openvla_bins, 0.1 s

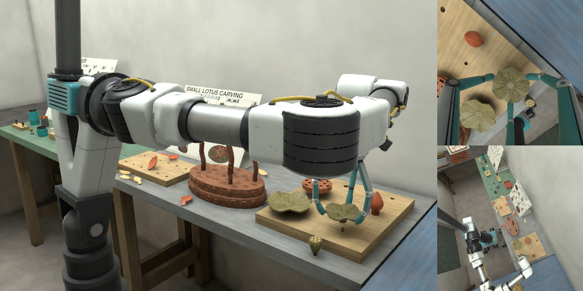R 301 157 959, 2 93 37, -54 32 -78, 82, tips 0 -48 199, 41 24 199, -41 25 199. Base. Camera 543, -4 -95 -31

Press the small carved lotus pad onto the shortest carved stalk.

128 128 128 128 128 128 99 128 128 128 128 128 128 128 128 128 128 128 128
